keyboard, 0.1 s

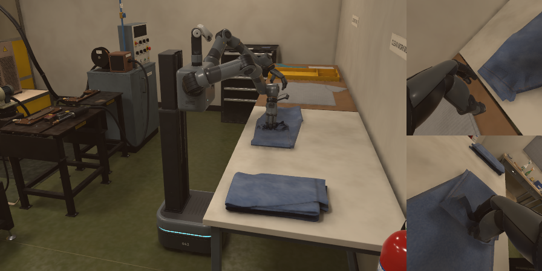R 403 731 1950, 0 100 0, -25 0 -97, 7, tips 17 36 123, 25 58 123, 6 60 124, -13 55 121. L 522 623 2438, 0 100 0, -91 0 43, 62, tips 16 -7 124, 27 -86 125, 6 -86 124, -16 -86 121. Base. Camera 1590, -1 37 93, 100 2 0

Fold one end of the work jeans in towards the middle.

R> w1 x7
